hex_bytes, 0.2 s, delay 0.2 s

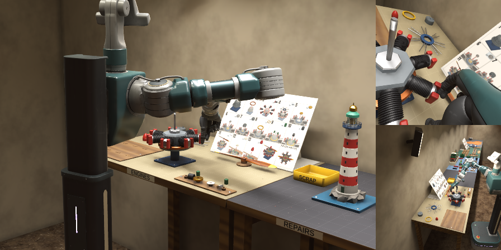R 64 527 2107, -13 99 2, 17 0 99, 47, tips 15 16 125, 17 79 125, 5 77 125, -10 40 66, -22 39 59. Base. Camera 1433, 0 22 98, 100 0 0

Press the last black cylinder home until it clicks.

7E28027FC80080080089480080080080D7FB801800800800800800800800800800800800800
